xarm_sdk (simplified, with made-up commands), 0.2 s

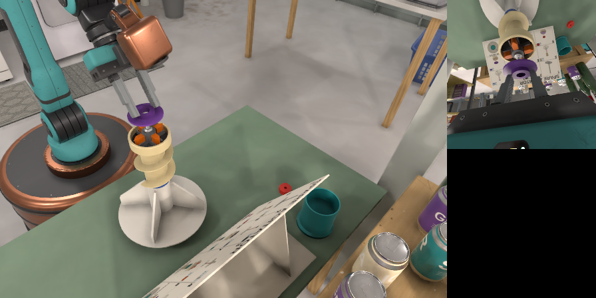R 702 -145 362, 56 -12 -82, 22 98 0, 35. Base. Camera 1092 -475 724, -39 61 -69, 84 55 2
arm.set_servo_cartesian([702.0, -145.4, 362.1, 179.9, 35.0, 167.3])
arm.set_gripper_position(270)
base.move(0.0, 0.0, 0.0)

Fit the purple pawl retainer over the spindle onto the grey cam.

arm.set_servo_cartesian([701.3, -144.4, 354.8, 179.9, 35.0, 167.3])
arm.set_gripper_position(249)
